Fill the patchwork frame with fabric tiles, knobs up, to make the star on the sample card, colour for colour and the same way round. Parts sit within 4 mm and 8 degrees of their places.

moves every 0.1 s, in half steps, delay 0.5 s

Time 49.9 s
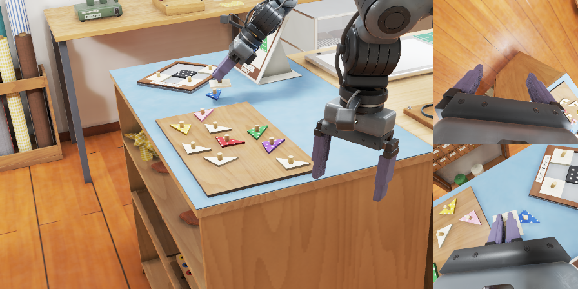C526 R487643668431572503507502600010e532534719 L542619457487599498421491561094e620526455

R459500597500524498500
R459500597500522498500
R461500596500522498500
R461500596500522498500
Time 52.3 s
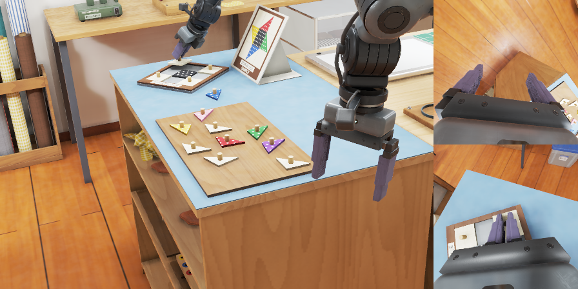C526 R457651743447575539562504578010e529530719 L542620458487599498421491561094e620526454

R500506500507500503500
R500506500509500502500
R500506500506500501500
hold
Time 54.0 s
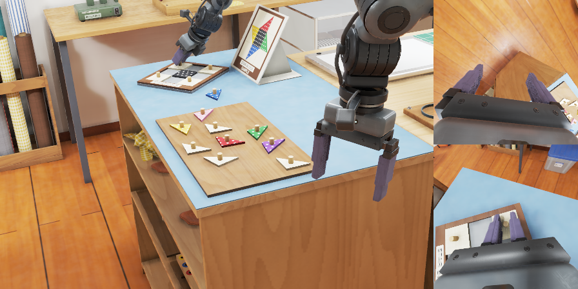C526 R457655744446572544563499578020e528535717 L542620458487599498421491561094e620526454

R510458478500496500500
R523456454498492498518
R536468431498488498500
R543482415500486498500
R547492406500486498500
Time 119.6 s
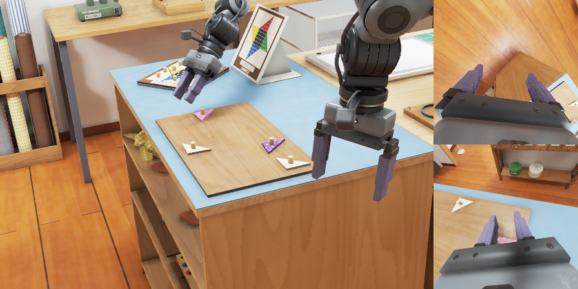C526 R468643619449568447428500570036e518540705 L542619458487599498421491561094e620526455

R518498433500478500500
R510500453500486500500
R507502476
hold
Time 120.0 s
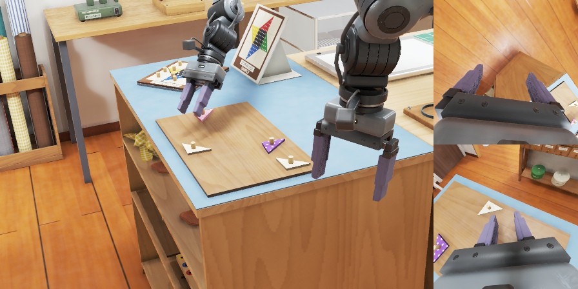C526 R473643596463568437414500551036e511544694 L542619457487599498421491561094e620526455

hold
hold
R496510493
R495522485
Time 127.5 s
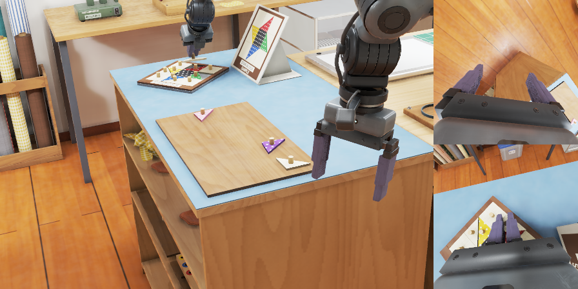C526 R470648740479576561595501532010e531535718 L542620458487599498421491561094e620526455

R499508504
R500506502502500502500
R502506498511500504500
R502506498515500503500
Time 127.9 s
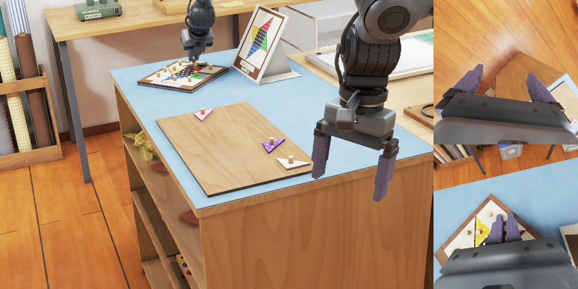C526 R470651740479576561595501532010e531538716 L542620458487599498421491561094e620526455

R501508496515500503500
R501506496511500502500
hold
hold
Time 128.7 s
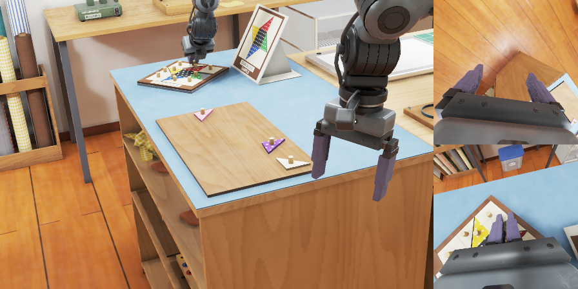C526 R470653740477567570595501531011e530542713 L542620458487599498421491561094e620526455

R500490502
hold
R500500500
hold
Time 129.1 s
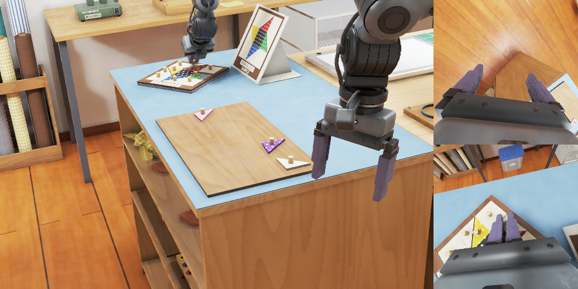C526 R470652739477568570595500531010e530541714 L542620457487599498421491561094e620526455

hold
R500504500496500499500
R500506500492500500500
R498508502
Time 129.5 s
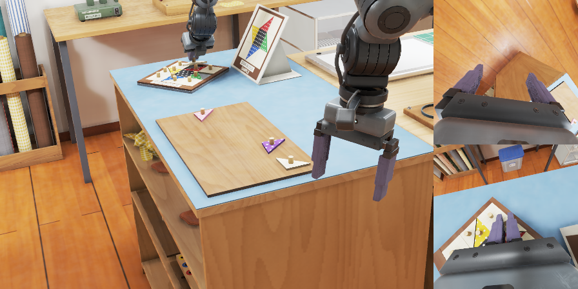C526 R470650740477568570595500531010e530540715 L542619458487599498421491561094e620526455

R500508502
R500508502
R498508502
R500506500506500501500
R502506498515500503500
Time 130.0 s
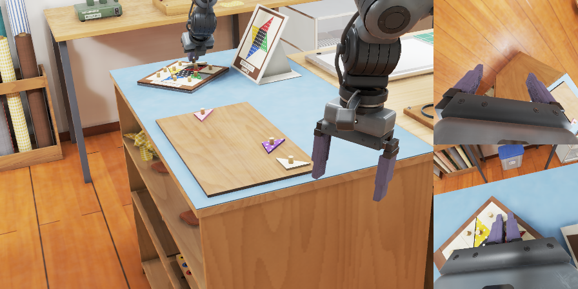C526 R470651740477570567595501531010e530540715 L542619458487599498421491561094e620526455

R502506498515500505500
R502506498513500503500
hold
hold
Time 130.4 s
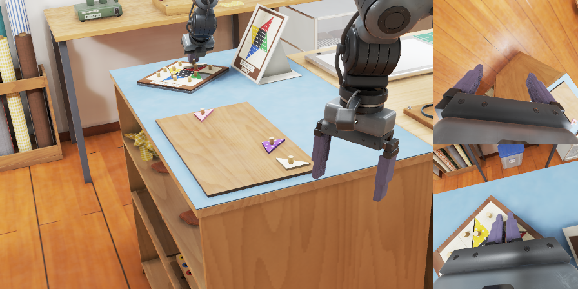C526 R470653740477570568595501531010e530541714 L542620458487599498421491561094e620526455

hold
R500502500500500500510
R500502500500500500508
hold
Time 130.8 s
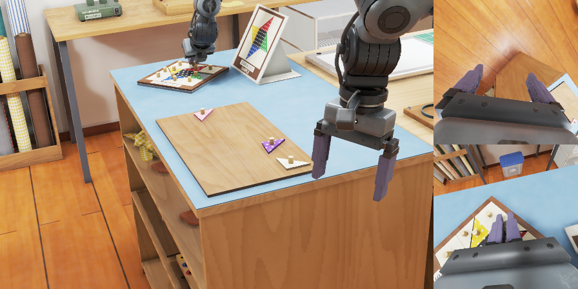C526 R470654739476562575595500531010e529545711 L542620457487599498421491561094e620526455

hold
hold
hold
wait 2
R500486502
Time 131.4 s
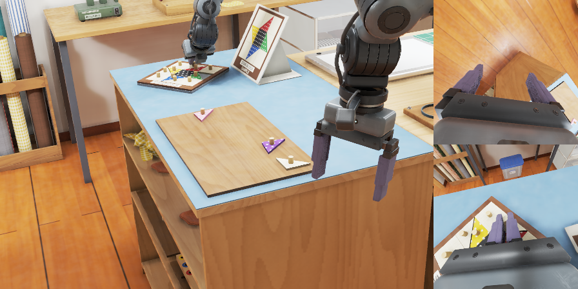C526 R470654740476562575595500531020e529545710 L542620458487599498421491561094e620526455

R502470498500498500500
R501454484500490500500
R502448463500480500518
R504464444498472498500
R506486431498466498500
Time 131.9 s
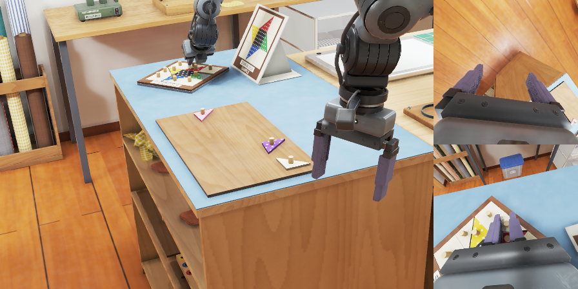C526 R470654739476562575595500531018e530544711 L542619457487599498421491561094e620526455

R507498425498462500500
R508500423498462498500
R508500425500462498500
R507502425498462500500
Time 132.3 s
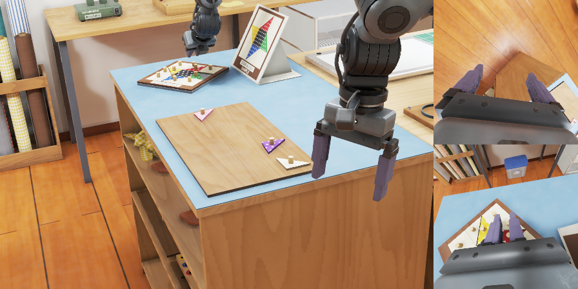C526 R470644734468562571591500541018e531535718 L542620458487599498421491561094e620526455

R508502425498462498500
R508500425500462498500
R507500425500462500500
R506500423498462500500
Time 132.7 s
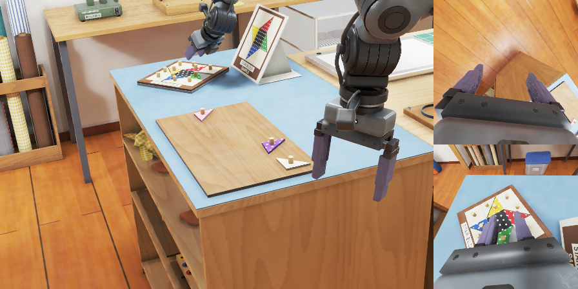C526 R472643717450564559576500565036e530530720 L542620458487599498421491561094e620526455

R508500423498462498500
R508500425500462498500e485510485
R510500424500462498500e485508485
R512500424498462498500e487508486
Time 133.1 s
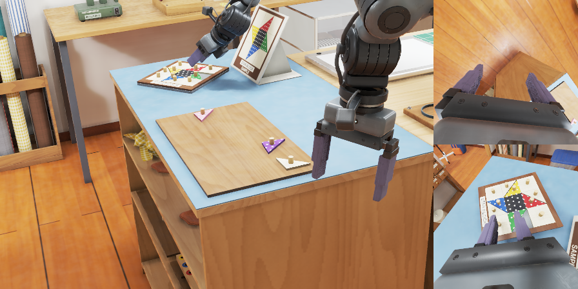C526 R474643700436565542554499584036e528531718 L542620458487599498421491561094e620526455

R515502425500462498500
R515500425500462498500
R515500425500464498500
R517502427500464498500e503510497
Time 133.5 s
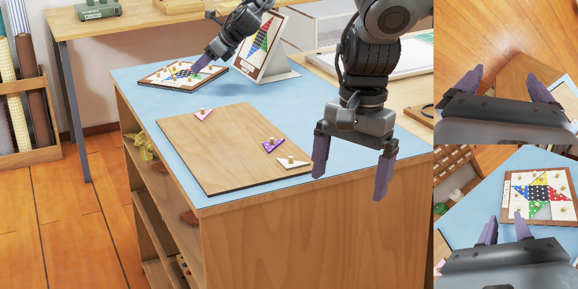C526 R475643683428566521528500596036e525532715 L542620458487599498421491561094e620526455

R519500424500462498500
R521500428500462498500
R519500428500462498500
R521500426500462498500
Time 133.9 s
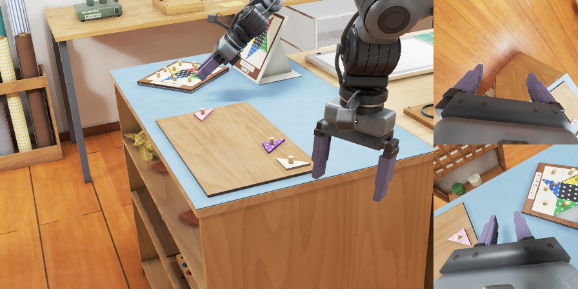C526 R478643666426568500499500600036e523534713 L542619457487599498421491561094e620526455

R525500427500462498500
R528502429502462498500
R526500429502462498500
R526500429500462498500e492504490
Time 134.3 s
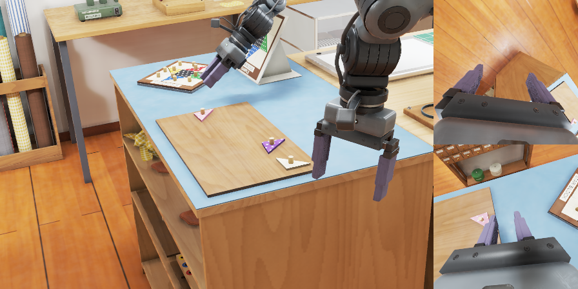C526 R483643650430569479471500596036e522536712 L542620458487599498421491561094e620526455

R528500431502464498500
R532500430502464498500
R532500428500462498500
R532502432502462498500
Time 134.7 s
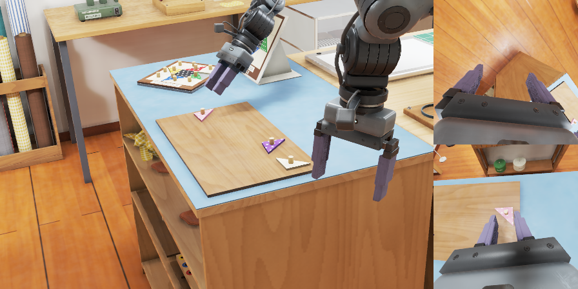C526 R488643633440570460444500583036e519536709 L542620458487599498421491561094e620526455

R533500434502462498500
R534500431502462500500
R537500433502462500500
R537500433502462498500e466500454
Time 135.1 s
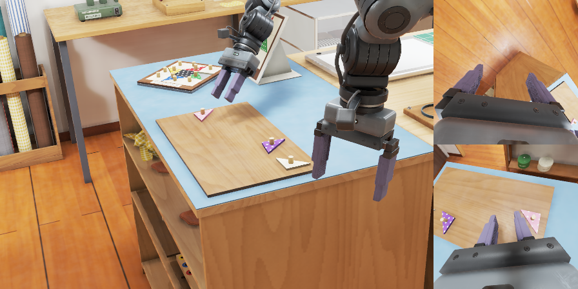C526 R494643617455571446423500564036e516538705 L542620458487599498421491561094e620526455

R537500435502464500500
R537500433502464500500
R541500434503462497500
R537500435504462499500
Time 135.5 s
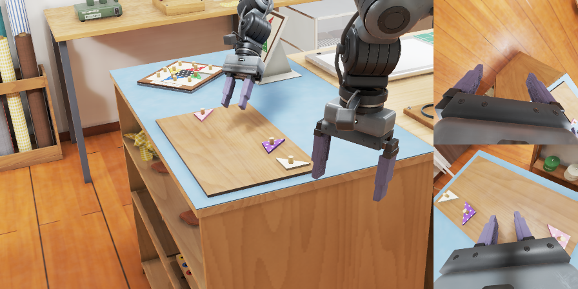C526 R502643602473572436408500539036e511539698 L542620458487599498421491561094e620526455

R537500435502462500500
R539500434502462500500
R539500434502462500500
R537500435502464502500e476496417
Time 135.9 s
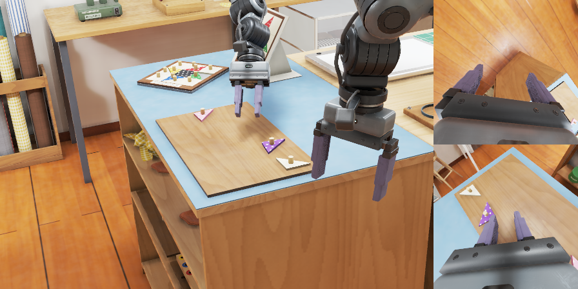C526 R511644587492573432401500511036e503539686 L542620458487599498421491561094e620526455

R537500441502466502500
R531500446502470500500
R524500460502476500500
R517498472502482500500
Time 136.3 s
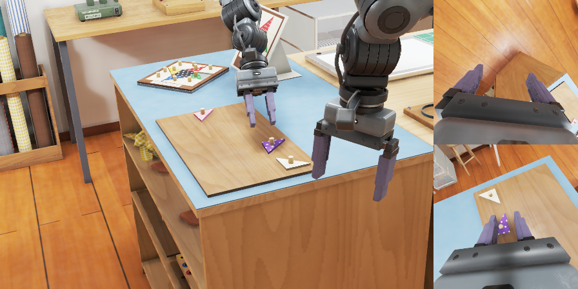C526 R519644572512574434402500482036e498540671 L542620458487599498421491561094e620526455

R509500486
R503500495500498500500
hold
hold
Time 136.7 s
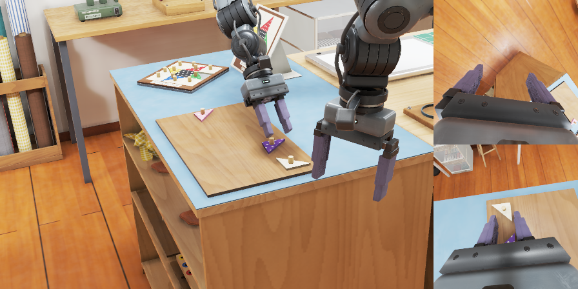C526 R526644560527575440409500458036e495540655 L542619457487599498421491561094e620526455

R503512493
R507524486
R513530483
R512532481
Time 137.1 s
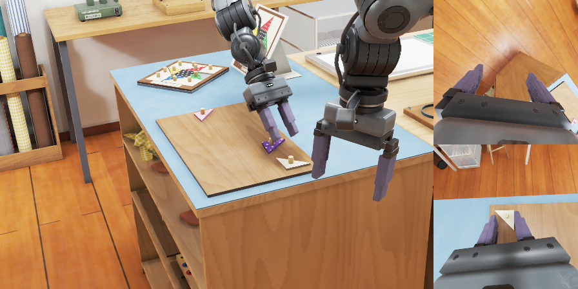C526 R528644557531575442412500453036e495540652 L542620458487599498421491561094e620526455

R509532484
R507526486
R504518491
R503510493
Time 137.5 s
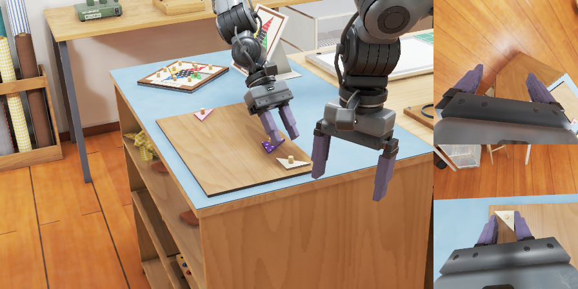C526 R529647555531575442412500453036e497543649 L542620457487599498421491561094e620526455

hold
hold
R500500500500500500464
hold
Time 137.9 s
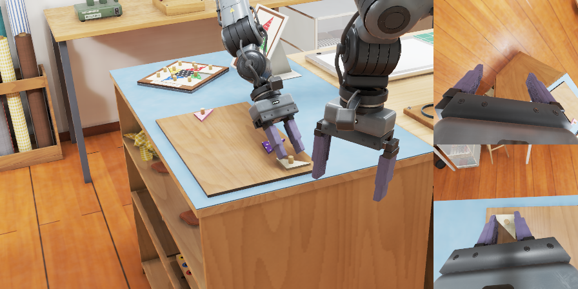C526 R531653552531575442412500453036e500547644 L542620457487599498421491561094e620526455

hold
hold
hold
hold
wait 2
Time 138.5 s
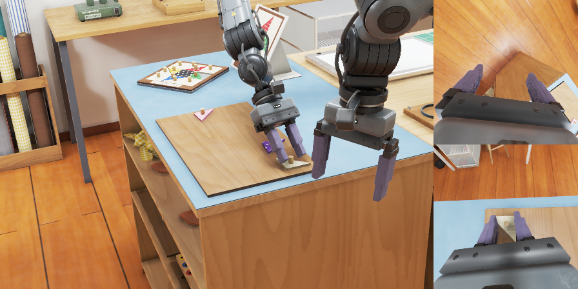C526 R531654551531575442412500453036e500548644 L542620458487599498421491561094e620526455

hold
hold
R500488500
R498474502500502500500
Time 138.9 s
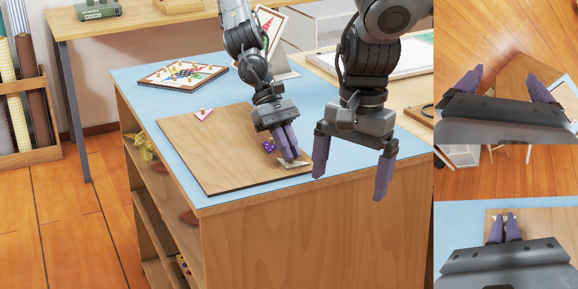C526 R531654551531575442412500453010e500548644 L542620458487599498421491561094e620526455

R493458514500510502500
R487450527500520502500
R486462540498528500500
R483478545498534500500
R482490549500536500500
R482496549500536500500
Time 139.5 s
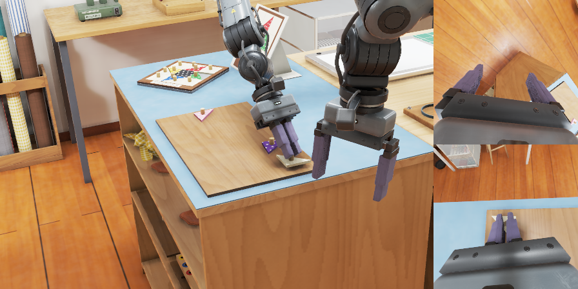C526 R531650551530576442411500455010e498545648 L542619457487599498421491561094e620526454

R482500549498536500500
R482502549498536502500
R480502549498536502500
R480500549498536500500e522506546
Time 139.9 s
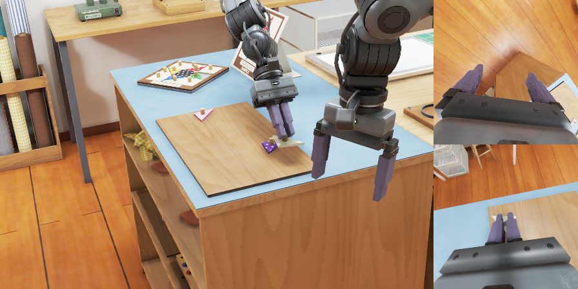C526 R528643560515576436403499476010e498543663 L542620458487599498421491561094e620526454

R480500551498536500500
R480500551500536502500
R482502551500536502500
R482500549498536500500
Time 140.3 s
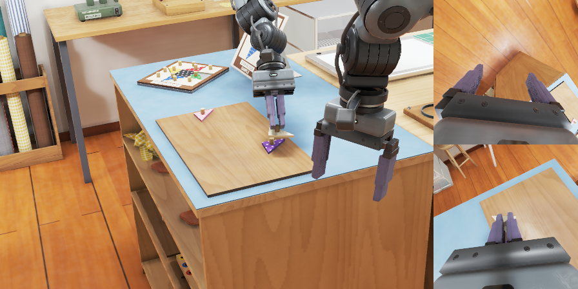C526 R524643571497575434400498503010e503546676 L542620458487599498421491561094e620526454

R480500549498536500500
R480500551498536502500
R482500551498536502500
R482500551498536502500
